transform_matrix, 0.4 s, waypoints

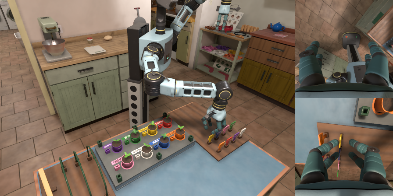R 485 -443 118, -1 1 -100, -87 48 1, 24, tips 19 -20 131, 19 20 131, -19 20 131, -19 -20 131. L 415 186 464, 0 0 -100, 0 -100 0, 112, tips 19 66 131, 19 -66 131, -19 -66 131, -19 66 131. Base. Camera 422 -1180 753, -30 77 -57, 93 37 1
right matrix: -0.484 -0.875 -0.010 0.485 -0.875 0.484 0.006 -0.443 0.000 0.012 -1.000 0.118; gripper: 0.024; thumb: 0.019 -0.020 0.131; index: 0.019 0.020 0.131; middle: -0.019 0.020 0.131; ring: -0.019 -0.020 0.131
left matrix: 1.000 0.000 -0.002 0.415 0.000 -1.000 0.000 0.186 -0.002 0.000 -1.000 0.464; gripper: 0.112; thumb: 0.019 0.066 0.131; index: 0.019 -0.066 0.131; middle: -0.019 -0.066 0.131; ring: -0.019 0.066 0.131
base: 0.000 0.000 0.000

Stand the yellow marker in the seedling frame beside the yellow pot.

right matrix: -0.573 -0.819 -0.003 0.495 -0.819 0.573 0.005 -0.449 -0.003 0.005 -1.000 0.104; thumb: 0.019 -0.021 0.131
left matrix: 1.000 0.000 -0.003 0.415 0.000 -1.000 0.000 0.186 -0.003 0.000 -1.000 0.464
